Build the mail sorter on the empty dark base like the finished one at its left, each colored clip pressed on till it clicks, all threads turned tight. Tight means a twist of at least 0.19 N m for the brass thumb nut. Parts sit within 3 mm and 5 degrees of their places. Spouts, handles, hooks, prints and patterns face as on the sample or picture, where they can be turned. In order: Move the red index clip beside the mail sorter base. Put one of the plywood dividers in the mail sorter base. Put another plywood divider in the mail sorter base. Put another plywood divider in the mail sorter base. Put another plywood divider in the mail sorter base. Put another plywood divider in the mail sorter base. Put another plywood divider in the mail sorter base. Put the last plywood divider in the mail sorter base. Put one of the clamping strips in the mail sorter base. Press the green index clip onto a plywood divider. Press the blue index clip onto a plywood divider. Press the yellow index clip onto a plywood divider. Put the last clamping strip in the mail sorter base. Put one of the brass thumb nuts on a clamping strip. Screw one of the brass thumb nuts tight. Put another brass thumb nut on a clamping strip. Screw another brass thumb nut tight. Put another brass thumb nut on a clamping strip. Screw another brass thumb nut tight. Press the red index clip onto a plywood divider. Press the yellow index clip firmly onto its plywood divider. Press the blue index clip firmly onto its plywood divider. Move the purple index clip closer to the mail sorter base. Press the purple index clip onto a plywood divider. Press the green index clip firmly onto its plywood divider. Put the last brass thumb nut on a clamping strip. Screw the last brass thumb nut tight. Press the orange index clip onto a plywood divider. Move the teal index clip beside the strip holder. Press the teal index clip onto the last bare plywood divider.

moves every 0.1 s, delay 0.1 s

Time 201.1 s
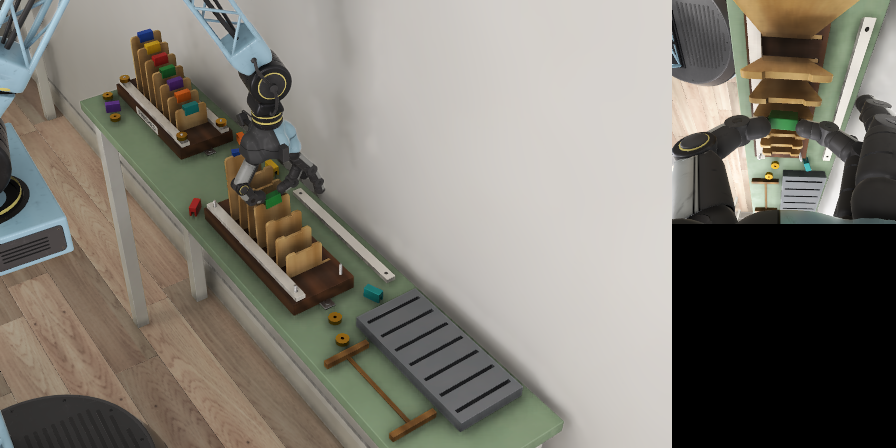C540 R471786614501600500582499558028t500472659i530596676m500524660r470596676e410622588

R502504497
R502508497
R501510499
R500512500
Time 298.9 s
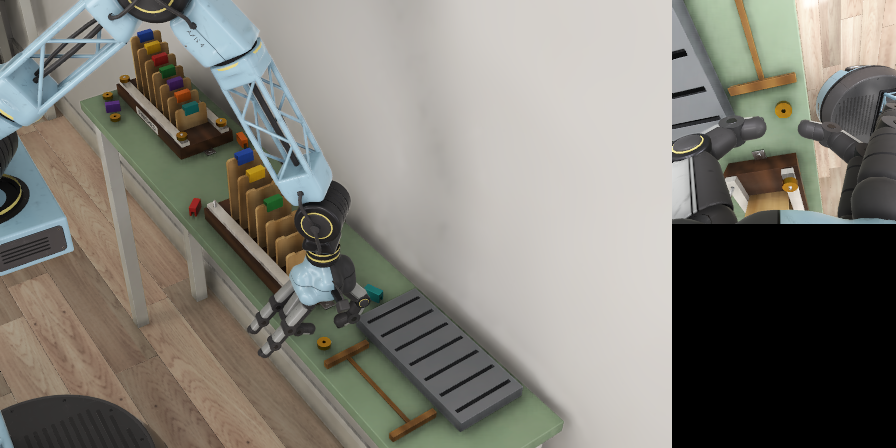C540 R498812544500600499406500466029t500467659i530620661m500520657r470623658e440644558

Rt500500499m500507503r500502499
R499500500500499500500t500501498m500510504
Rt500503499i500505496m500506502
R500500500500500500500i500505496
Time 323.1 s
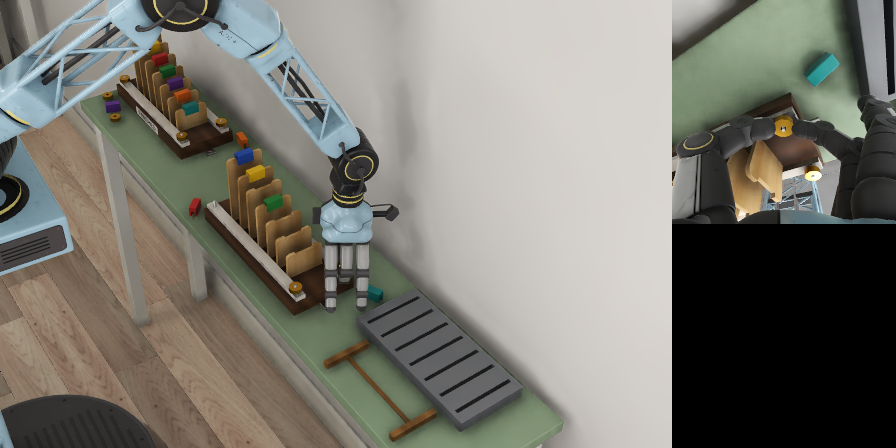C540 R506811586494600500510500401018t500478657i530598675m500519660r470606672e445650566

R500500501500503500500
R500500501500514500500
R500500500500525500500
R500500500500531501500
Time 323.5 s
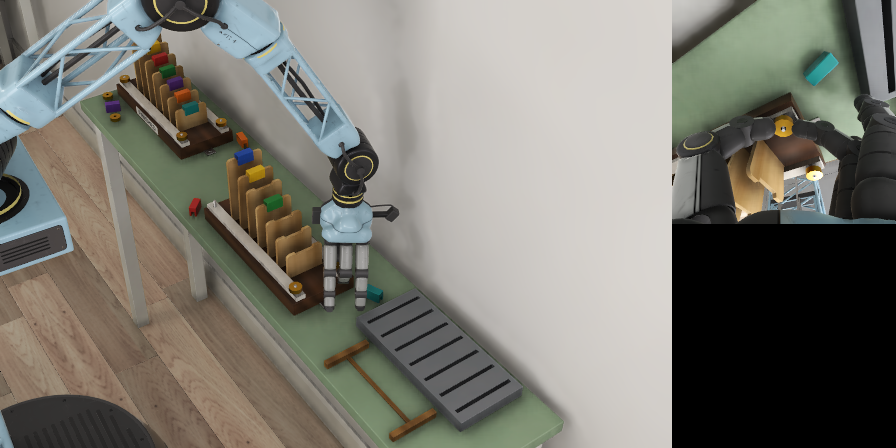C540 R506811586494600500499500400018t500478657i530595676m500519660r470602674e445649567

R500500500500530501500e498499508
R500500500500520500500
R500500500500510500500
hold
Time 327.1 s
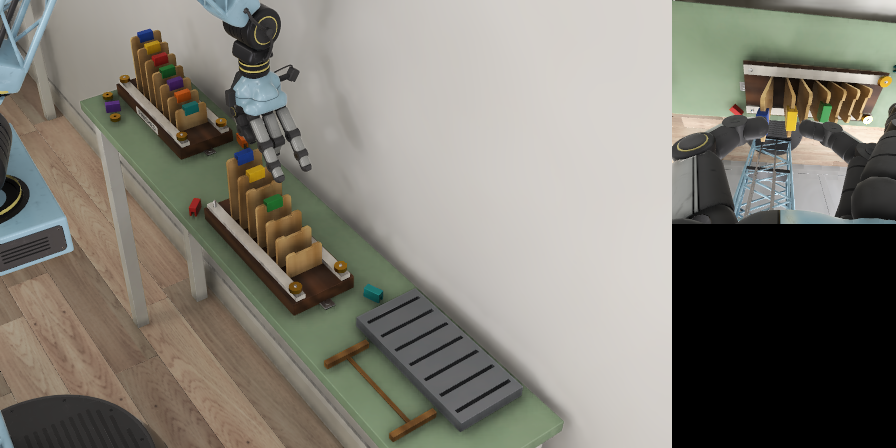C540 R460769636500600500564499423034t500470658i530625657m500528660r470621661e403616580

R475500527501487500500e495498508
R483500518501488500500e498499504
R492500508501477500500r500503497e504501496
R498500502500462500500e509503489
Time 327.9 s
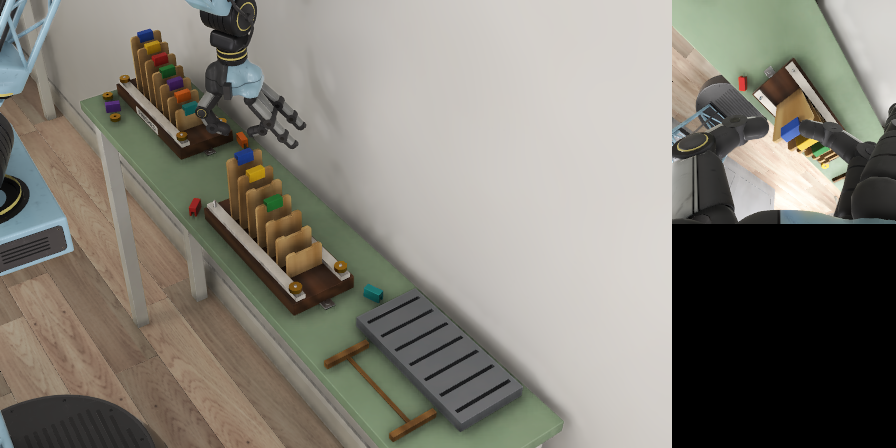C540 R453769644501600501600499505034t500470658i530625657m500528660r470618663e406618576

R500500499500451500500
R500500499500454500500
R500500500500470501500
hold
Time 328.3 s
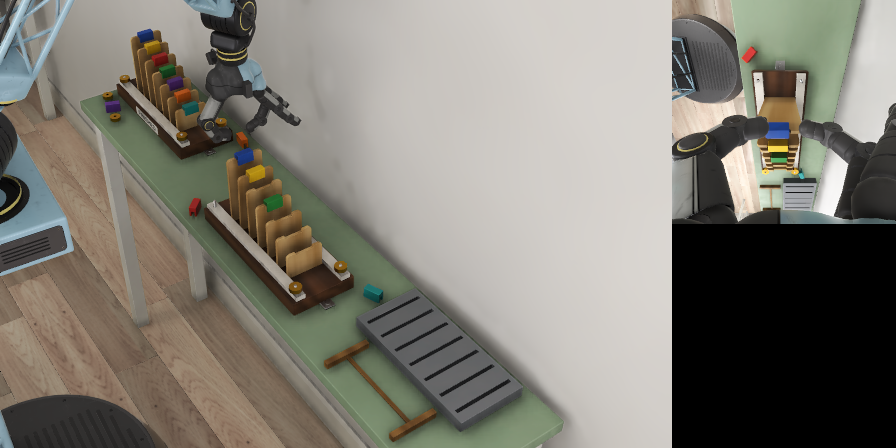C540 R453769644501600501580499559034t500470658i530625657m500528660r470619662e411620571

R500501500500499500500
hold
hold
R500500500500481500500
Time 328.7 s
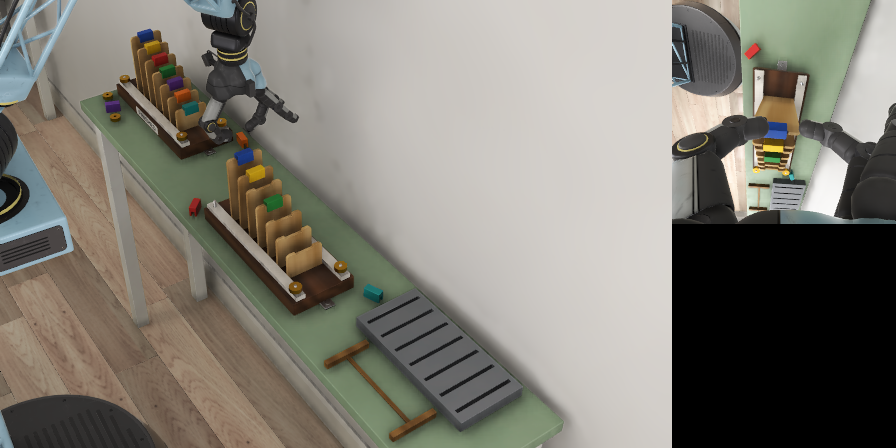C540 R453769644501600501578499563034t500470658i530625657m500528660r470619662e412620570

R499500501500464500500e514508485
R495502504500468500500
R489505510500482500500
R477509522500487500500
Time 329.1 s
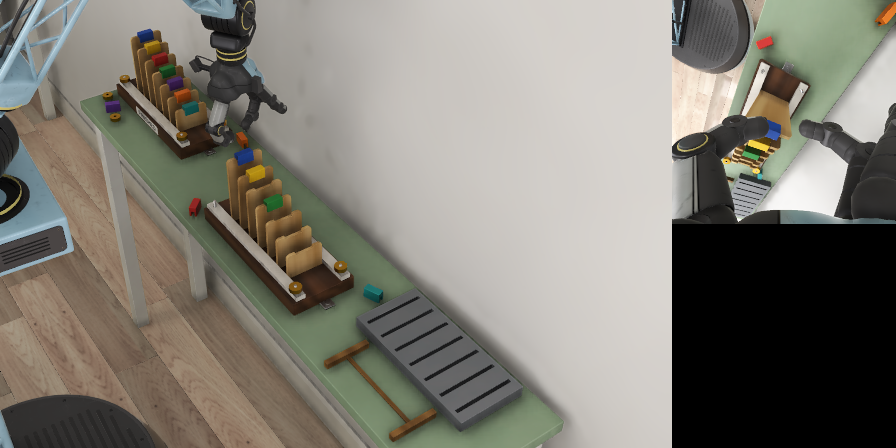C540 R451770646501600501548499588034t500470658i530625657m500528660r470619662e417623567

R468512531500485499500
R463515535500482499500
R460516537501481499500e509510529
R460516537501480499500e510512530
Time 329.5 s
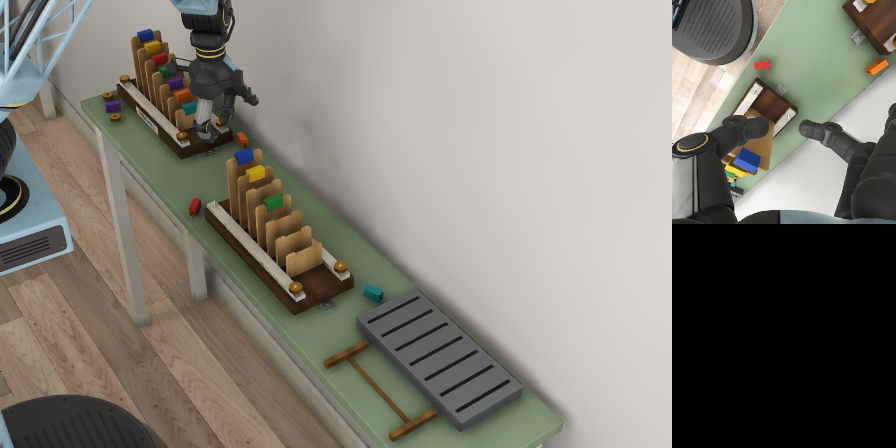C540 R439775657501600501529499596034t500470658i530625657m500528660r470619662e418625575

R460515536501480499500e509512532
R460515537501481499500e507513535
R460515538501481499500
R460515538500480499500
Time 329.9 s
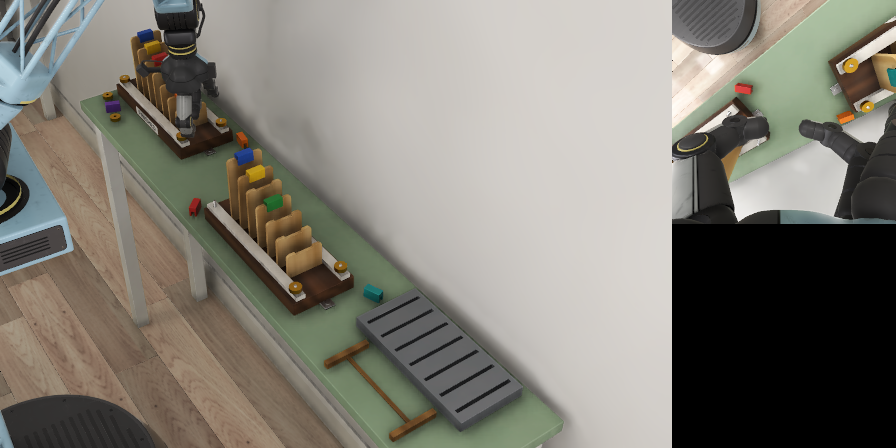C540 R421782675503600502498498600034t500470658i530625657m500528660r470619662e422631592

R460515537500480500500
R460516537501481500500e504519539
R461516536501481499500e503520539
R460515536501481499500
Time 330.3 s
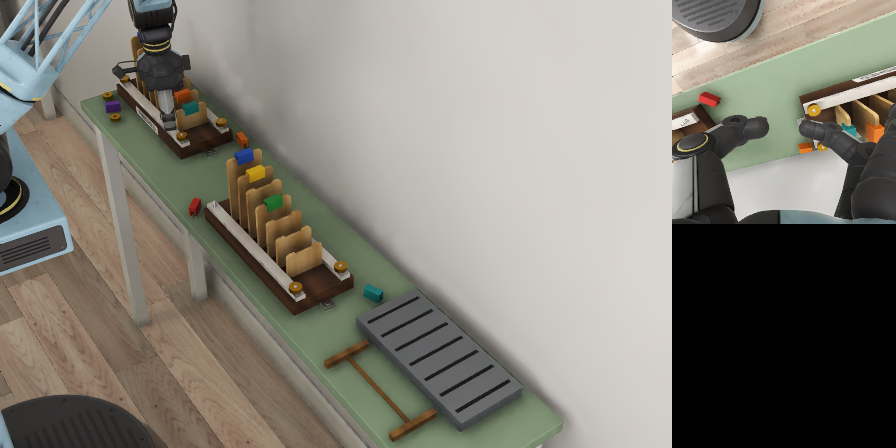C540 R406788688503600503474498597034t500470658i530625657m500528660r470619662e424637605

R460515537501480499500
R460515537501480499500
R461516537501480499500e495525541
R461516537501481499500e495527540
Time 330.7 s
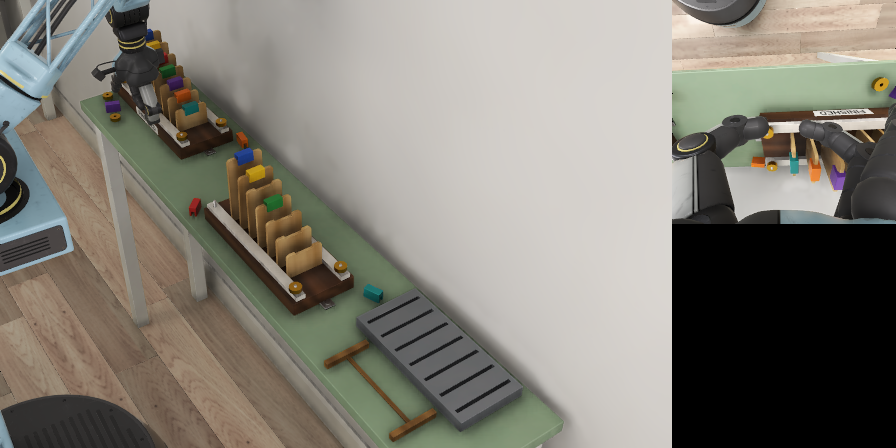C540 R390794704504600504448499585034t500470658i530625657m500528660r470619662e422645622

R462516538501481499500
R464516540501481499500
R467517542501480500500
R471518544501480500500e492535536
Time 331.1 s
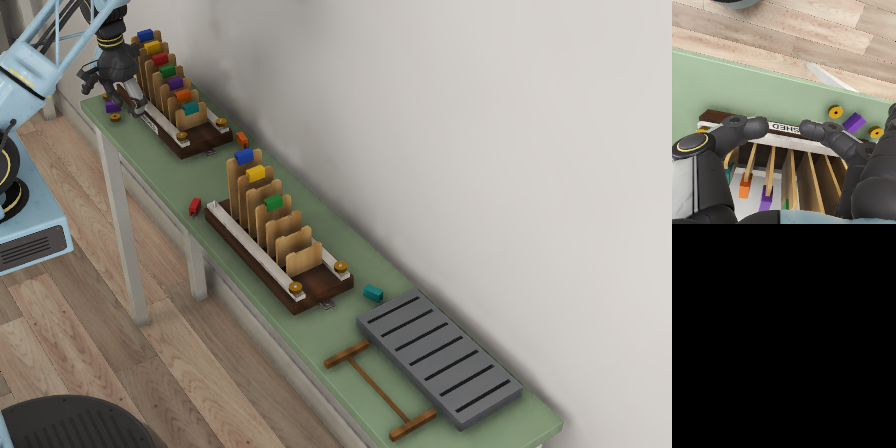C540 R374801720504600505427500568034t500470658i530625657m500528660r470619662e419657639

R474519544502481500500e491536534
R477517539502483499500e490531529
R481514531502487500500
R489512519502492500500
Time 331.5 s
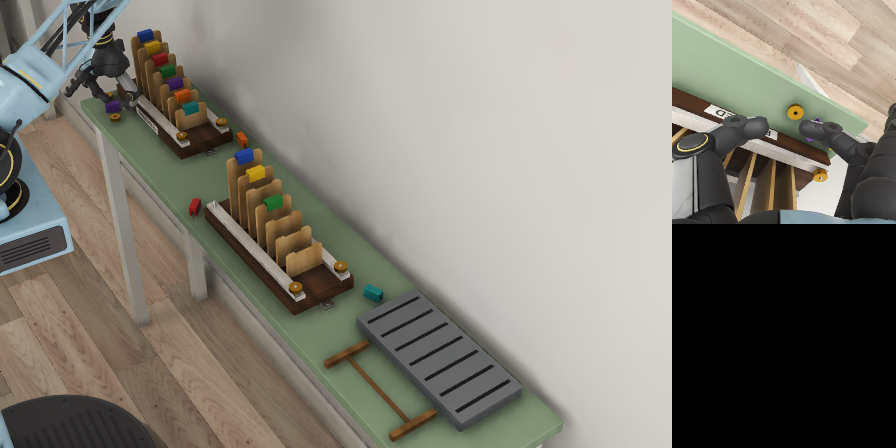C540 R364808737503600506412500547034t500470658i530625657m500528660r470619662e415671653

R496511509
R499507502501499500500
hold
hold
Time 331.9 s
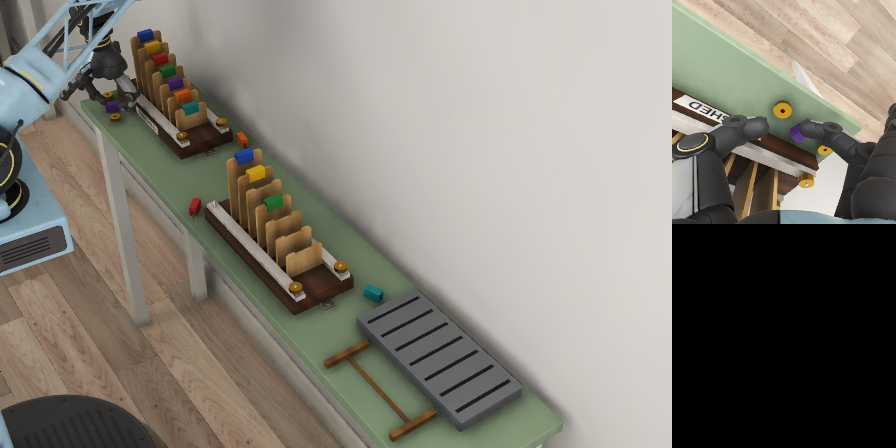C540 R362812741503600507409499542034t500470658i530625657m500528660r470619662e413677658

hold
hold
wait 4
R501505500
R500512500
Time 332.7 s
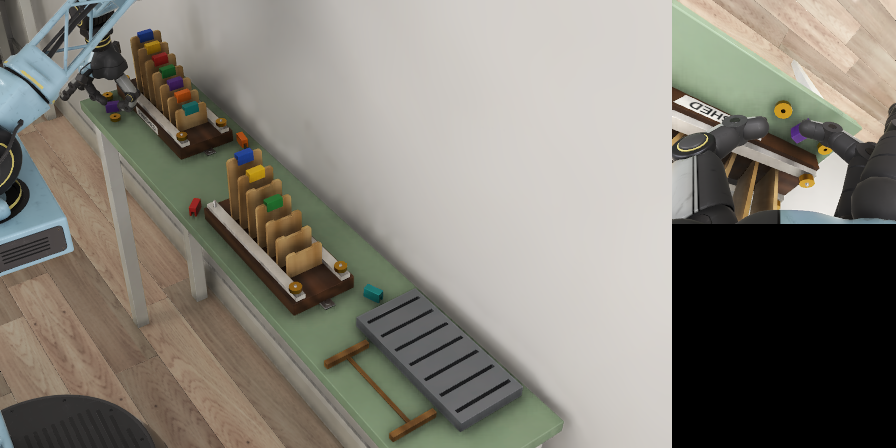C540 R362812741503600508409499543034t500470658i530625657m500528660r470619662e413677658

R500518500500500499500
R499519500t500502500m500498500
R499517499t500505500m500495500e499512507
R500515499m500495500
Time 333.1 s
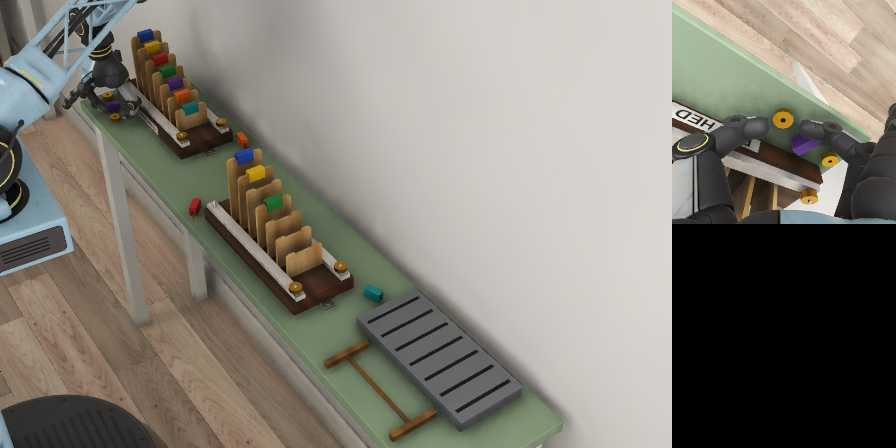C540 R362819741504600507409500542033t500471658i530625657m500527660r470619662e412679660

R501508500500500500500t500504500m500495500
R500503500t500503500m500495500
Rt500498500m500495500
Rt500499499m500498499
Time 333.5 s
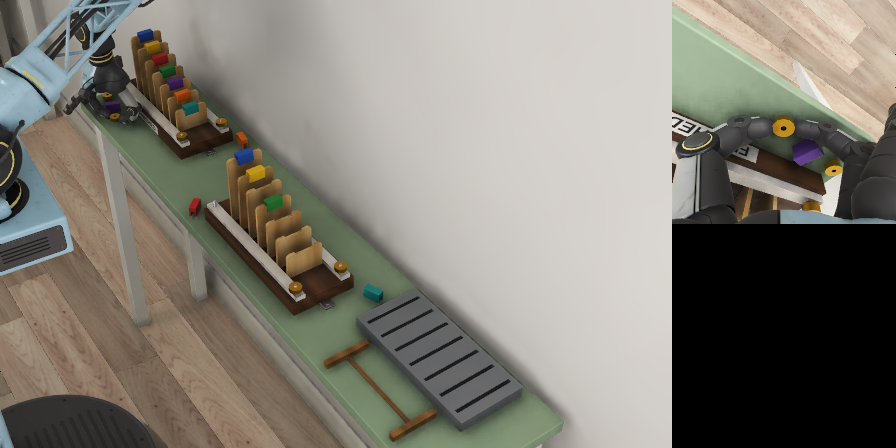C540 R362822741504600507409500542024t500475659i530625657m500522661r470619662e412682661

Rt500501498i500496504m500496497r500503497
Rt500505497i500493506m500494496r500499501
Ri500493506m500493496r500495504
Rt500506498i500492506m500493497r500494505
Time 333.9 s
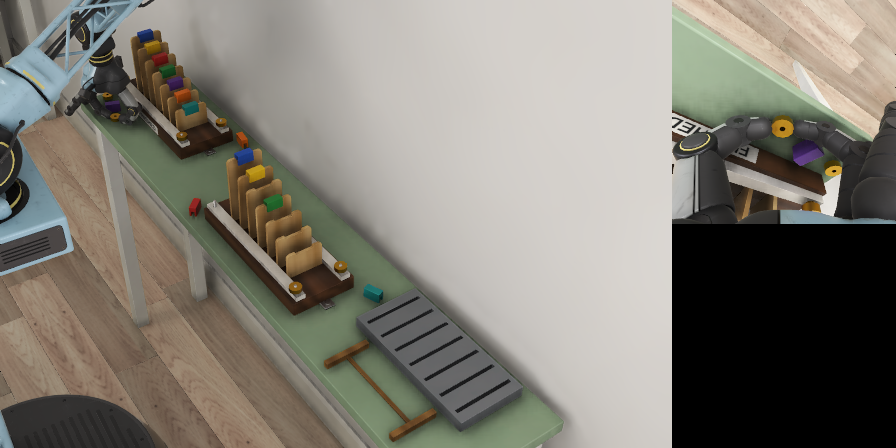C540 R362822741504600507409500542022t500474657i530620661m500520659r470617663e412682661

R500499499i500492506r500493505
R500494499i500492506r500493505
R501488499i500492505m500492497r500494504
R503481495499503499500i500492505r500497502
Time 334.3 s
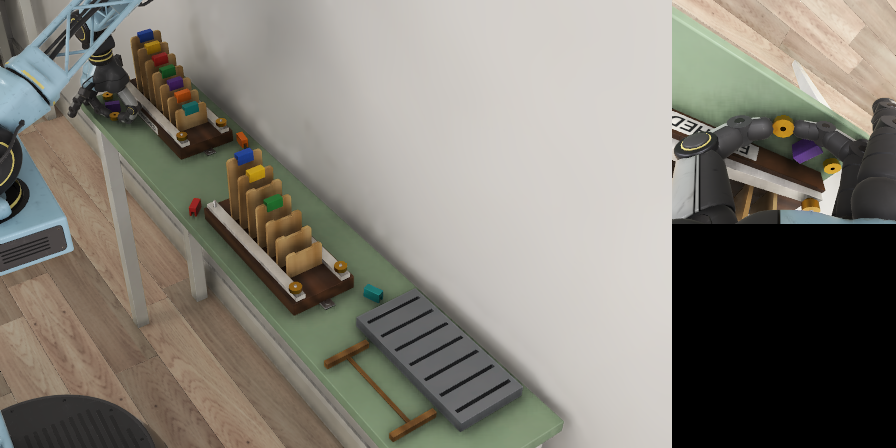C540 R362820741503600508409500542022t500475657i530610668m500520659r470608671e413681660

R506475490499507499500i500492505
R511471483500511500500i500492505m500492497e506473481
R517472476500514500500e510471475
R523480467500515500500e511471473
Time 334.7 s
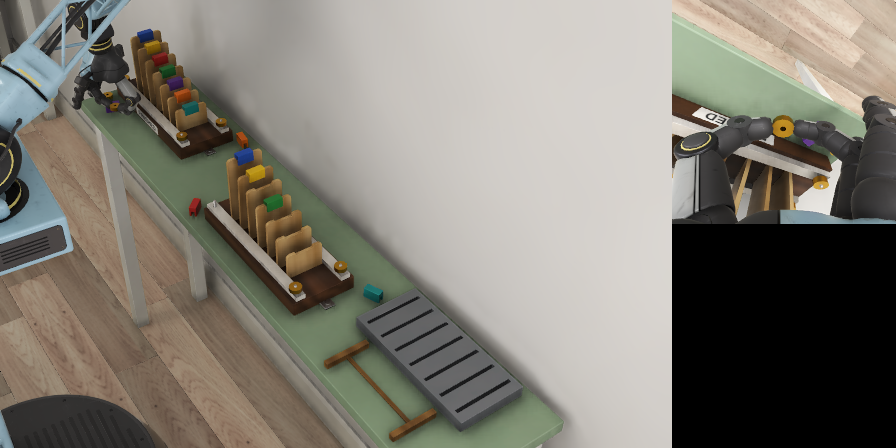C540 R365811736505600507415500552021t500475657i530602673m500520659r470605672e413673656

R525487462500516500500e510472472
R527493457499516500500e510473471
R530495455499517500500e509474469
R531495454499517500500e509474468
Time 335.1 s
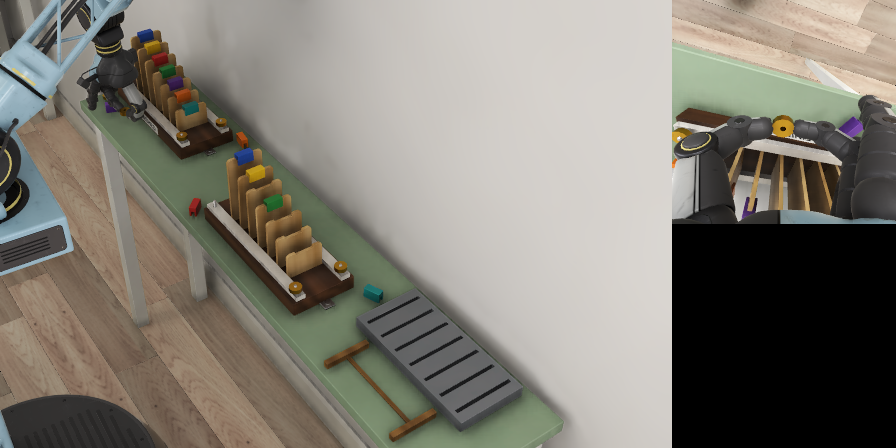C540 R378805717506600506431500572021t500475657i530600675m500520659r470605672e418658641

R530494454499517500500e508475468
R530494454499517500500e506476468
R530495454500517500500e505477467
R530495454500517500500
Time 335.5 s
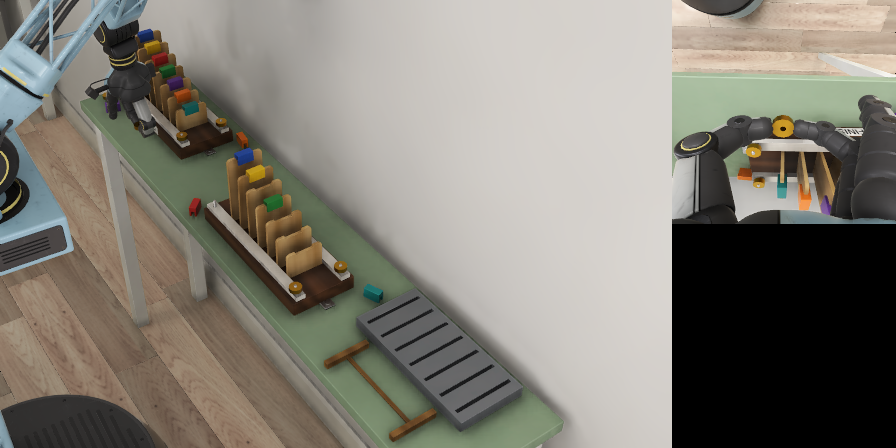C540 R390803698507600505450499587021t500475657i530600675m500520659r470605672e421648628

R530494454499516500500
R530495455499517500500
R530495455499517500500e501481467
R530495454499517500500e502483466
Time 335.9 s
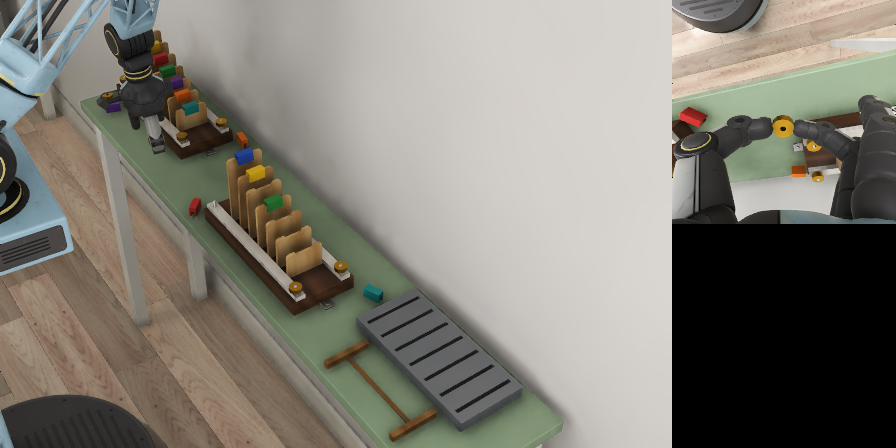C540 R402801680508600503472499596021t500475657i530600675m500520659r470605672e420639614

R530495454499517500500e501483466
R531495455500517500500e499484468
R532497456500517500500e499486469
R535500458500517500500e502491473
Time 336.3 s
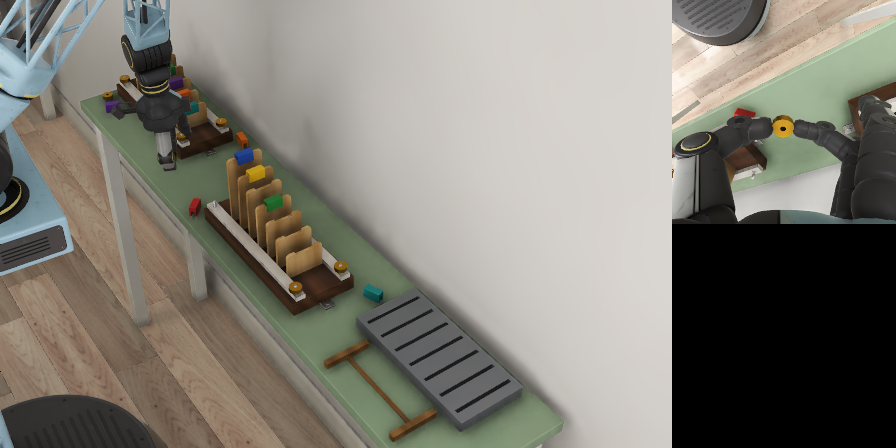C540 R415800661508600501496499600021t500475657i530600675m500520659r470605672e420632601

R537504461499518500500e505496476
R539507464499519500500e509500479
R540509466499519500500e510503480
R535507471500516500500e509503484
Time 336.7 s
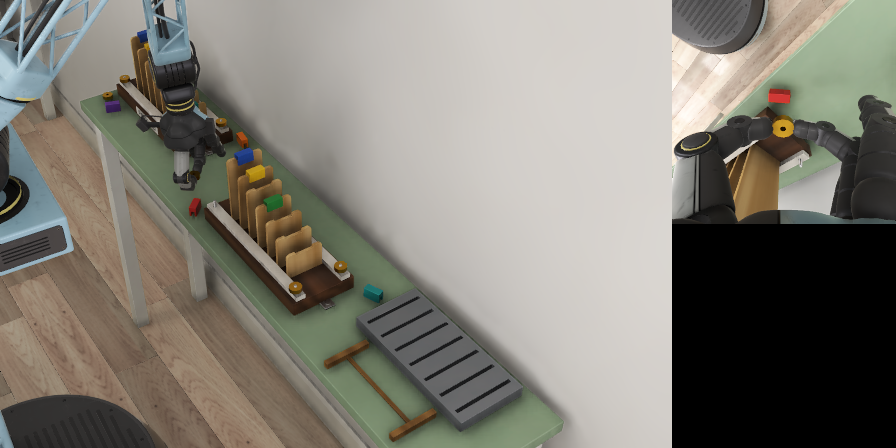C540 R431802646508600499522499597021t500475657i530600675m500520659r470605672e424632591

R527507477500512499500e508503488
R516508486500507499500e506504497
R507510494
R502507499
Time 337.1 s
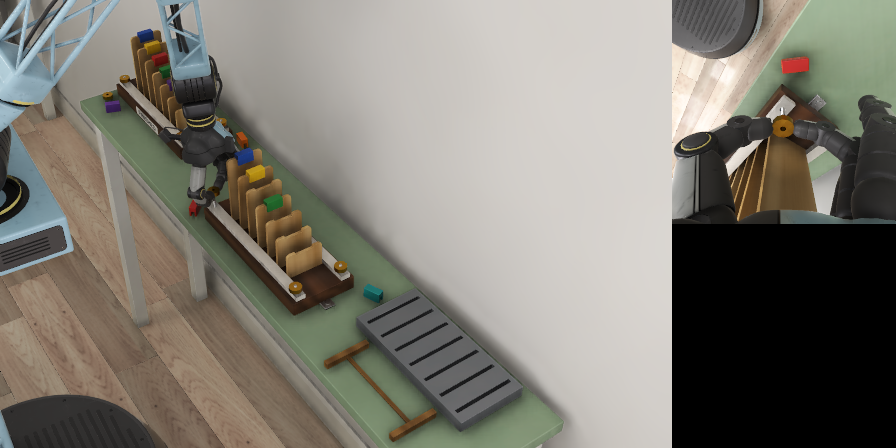C540 R438806639508600498534499594021t500475657i530600675m500520659r470605672e427634588

hold
hold
hold
hold
hold
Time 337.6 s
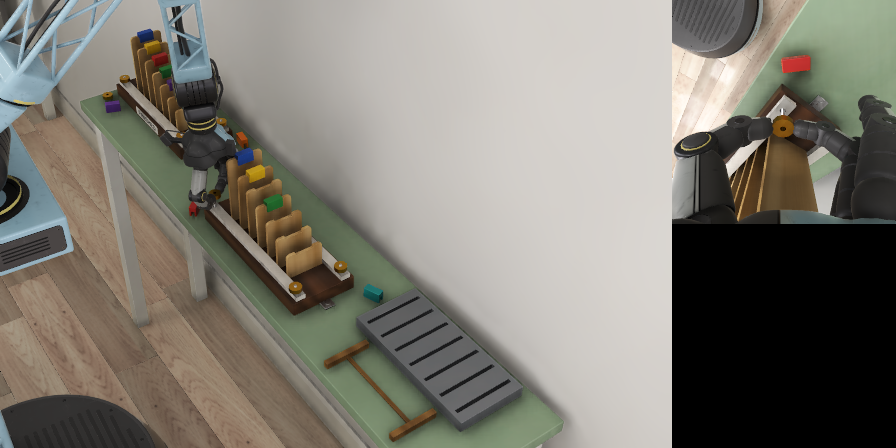C540 R439806639508600498534499594021t500475657i530600675m500520659r470605672e427634589

R499500500
hold
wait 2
R499500500
R498502500
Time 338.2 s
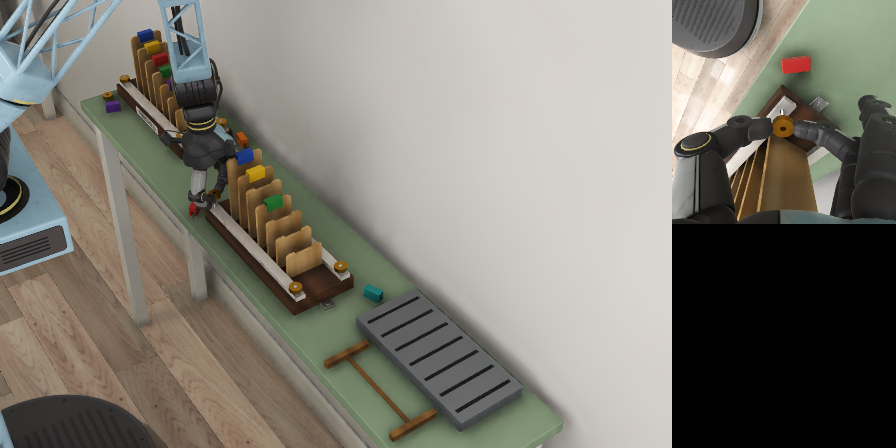C540 R438806639508600498534499594021t500475657i530600675m500520659r470605672e427634589

R498505500
R499509500
R500510501
R500510500
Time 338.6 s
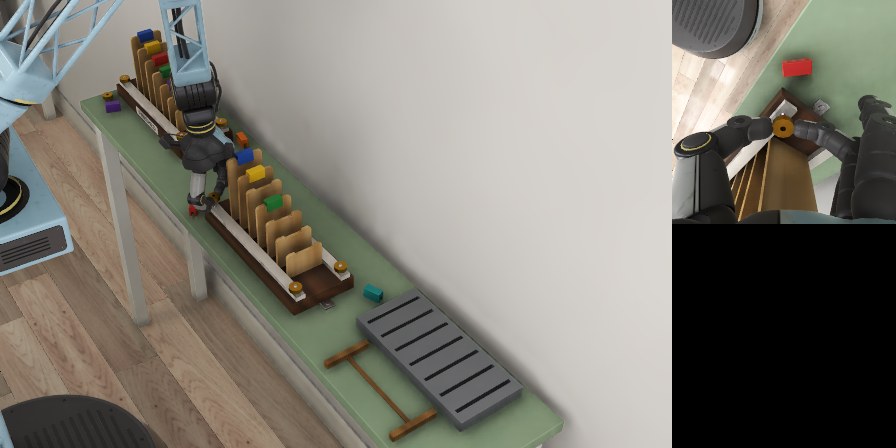C540 R438810639508600498534499594021t500475657i530600675m500520659r470605672e428636592

R500507500
hold
hold
hold
Rt500504499m500494498r500502499
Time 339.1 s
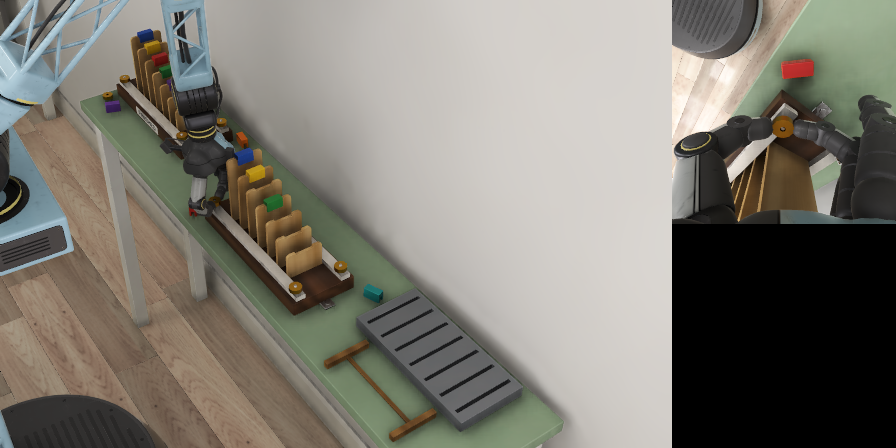C540 R438811639508600498534499594023t500474657i530600675m500521660r470606672e429637594

Rt500501499m500498499r500501500
Rt500499500m500501500
hold
Rt500499500m500501500
Rt500499500m500501500
Rt500497500i500502499m500503500r500502499
Rt500496500m500504500
Rm500503500
Rt500499500i500511493m500502500r500509494
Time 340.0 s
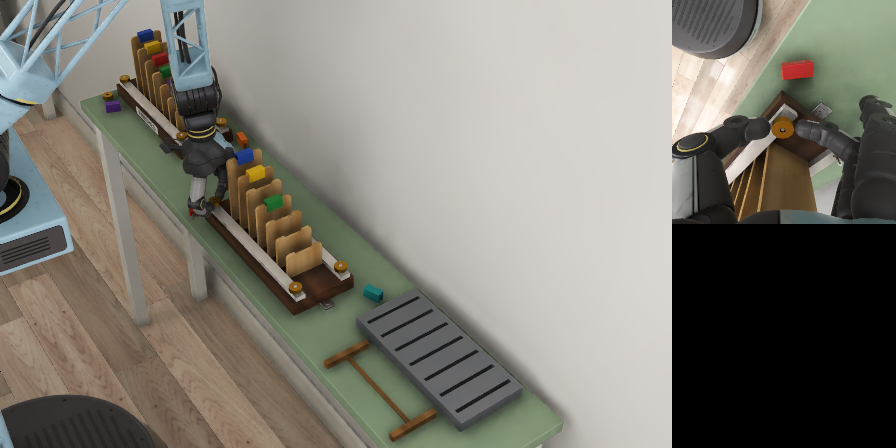C540 R438811639508600498534499594030t500471657i530601674m500525660r470606672e429637594

R500498500i500513491m500501500r500513490
R500492500t500497500i500514491m500505500r500512491
R500486499t500494500i500514490m500508500r500511491
R498487498t500490505i500511491m500511504r500508494
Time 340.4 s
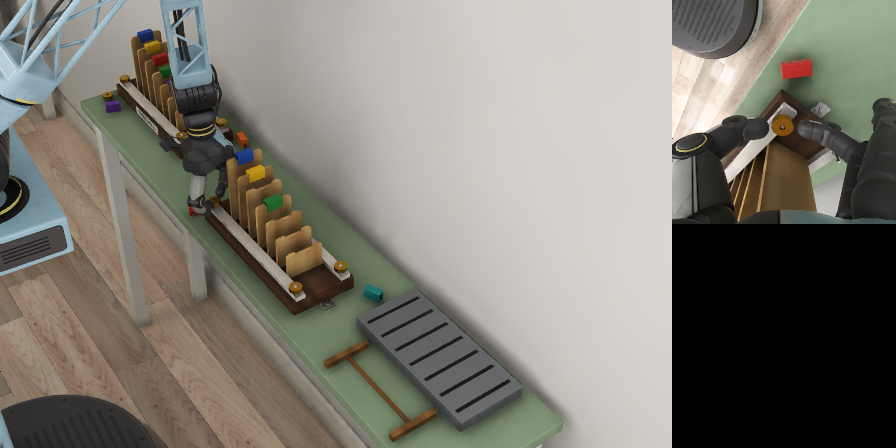C540 R438808639508600498534499594037t500469657i530617663m500529660r470619662e427635592

R495492496t500489510m500511509
R485495490t500488514i500505496m500512514r500503497
R476496484499500501500t500490514i500503497m500510514e487489499
R471497483497496502500i500505496r500502498e493493498
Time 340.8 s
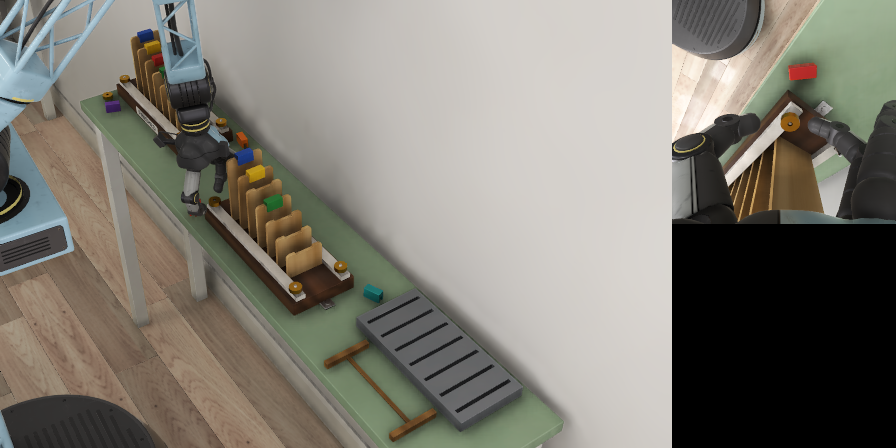C540 R432806635508600498534499594066t500455670i530622659m500544674r470622659e423631591

R476498490494492504500t500497505r500504497
R487499500492488506500
R497500509490486507500r500502498
R511501518491487507500
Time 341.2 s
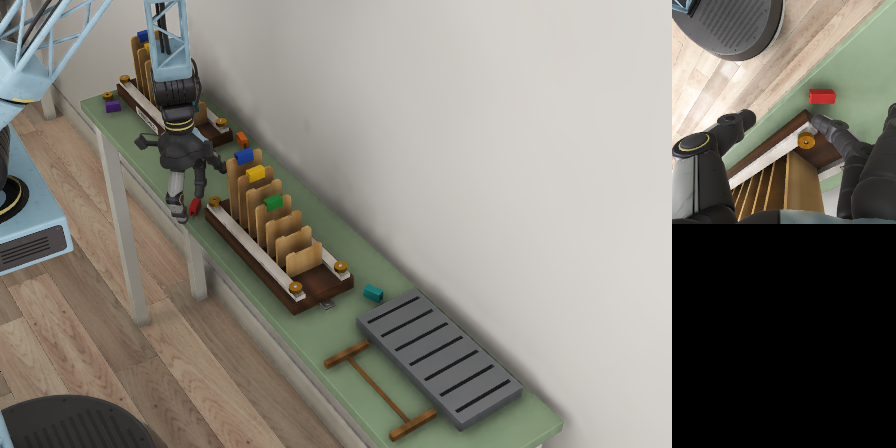C540 R426805633503599490521509597072t500451676i530625657m500547678r470625657e424632590

R521502524493490505500t500499500
R528503524497495503500
R527503520499498501500t500499500
R519506512
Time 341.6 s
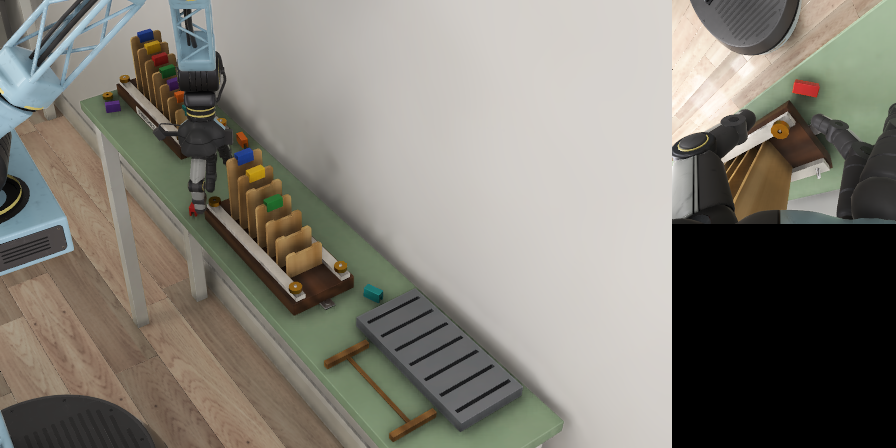C540 R435806643499598482509518598072t500451676i530625657m500546678r470625657e435642591

R509507506e507509503
R502506501e504505501
hold
hold
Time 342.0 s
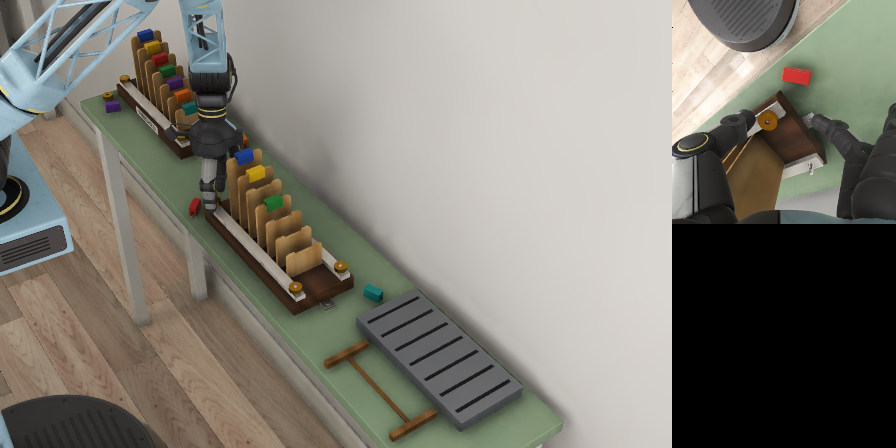C540 R438808644499598482509518598072t500451676i530625657m500547678r470625657e437645591

hold
R501500504
R501500508
R496501509
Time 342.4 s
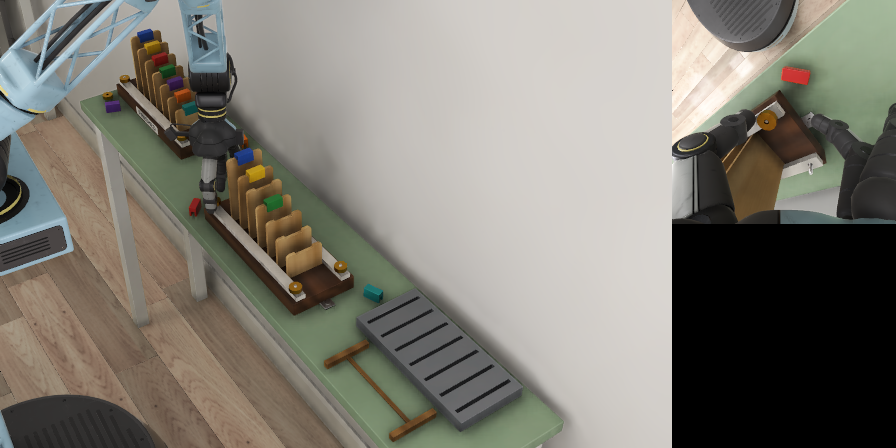C540 R438808645499598482509518598072t500450676i530625657m500547678r470625657e437645592

R490501508501499500500t500501500
R487500512t500504500
R488500518t500505500
R495500522t500506500
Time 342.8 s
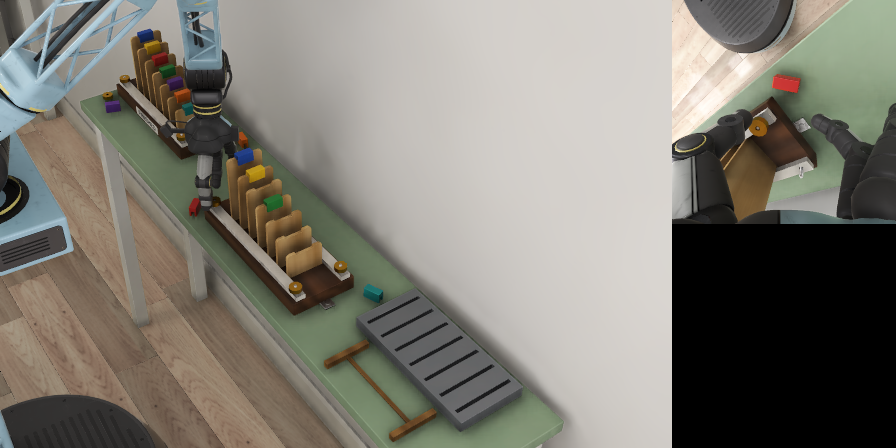C540 R434808650499599483508517598077t500446676i530625657m500546678r470625657e436646596

R505500522500500500500t500508500
R515501517e508510503
R522501509t500507499e510510497
R525501499e509506490
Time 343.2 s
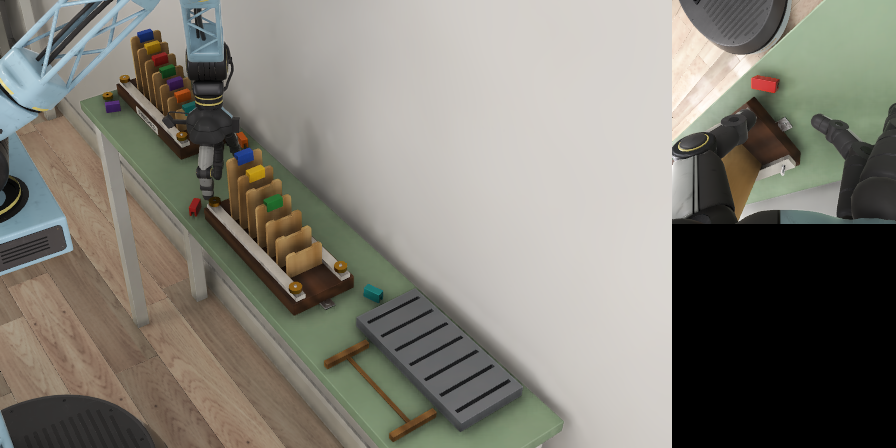C540 R438808657499598482509518598069t500454676i530625657m500547678r470625657e438649599

R521501490t500501500e506502486
R513500483t500497500e503498485
R505500479t500495501
R495500478t500492501
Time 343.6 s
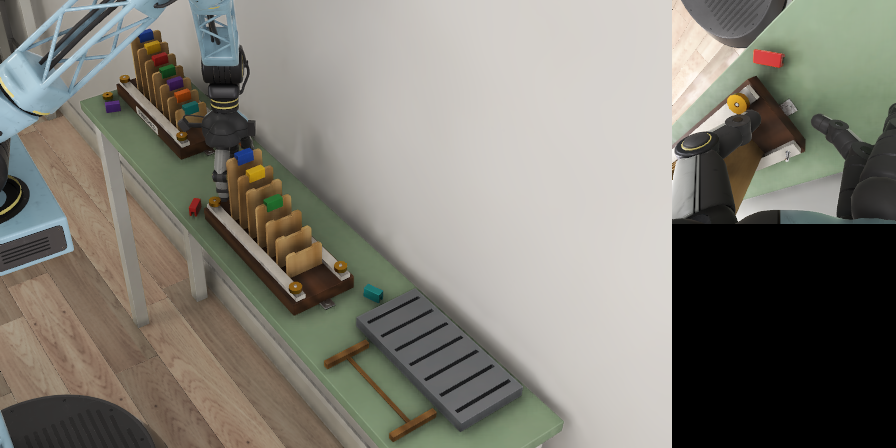C540 R444808653499599483509517598065t500458675i530625657m500547678r470625657e440650594

R485500481t500490501
R477501489t500489501
R472501498t500492501
R477501509
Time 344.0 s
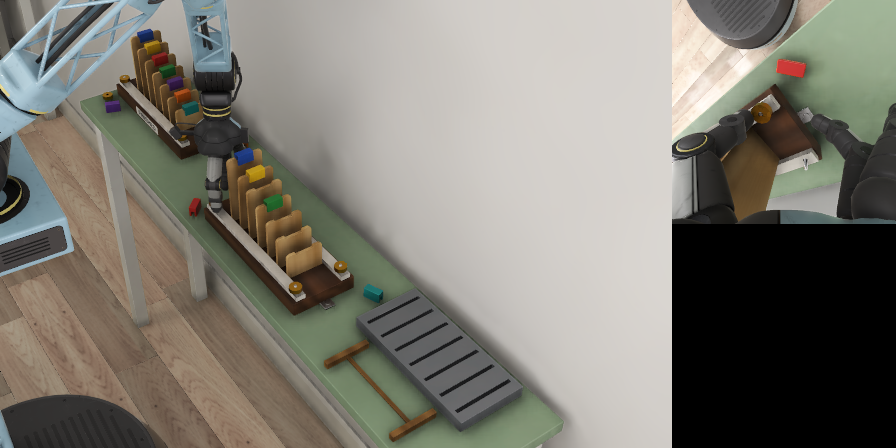C540 R438808647499598483508517598077t500446676i530625657m500546678r470625657e437646593

R484500516
R494500520t500503500e502506511
R502500521e505509508
R512501518t500506499e507510504
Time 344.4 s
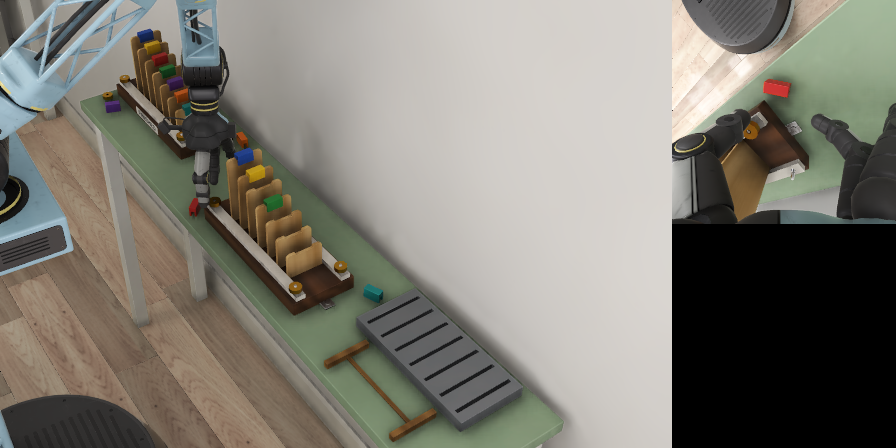C540 R433808653499598482508518598079t500444676i530625657m500546678r470625657e436646597

R520500513t500508499e507508500
R526501503t500508499e508506493
R527502492e508504487
R517501483
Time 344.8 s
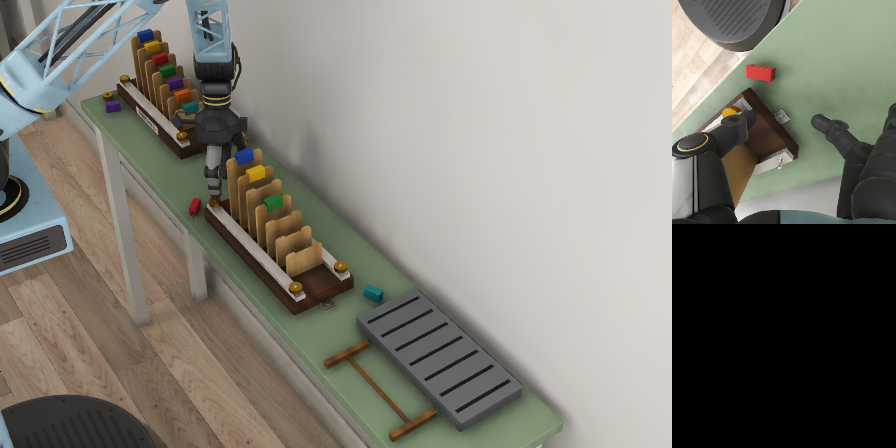C540 R442809656499598482509518598068t500455675i530625657m500546678r470625657e440650597

R508500479t500498501
R498500477t500495501
R489500479t500492501
R480501485t500489502
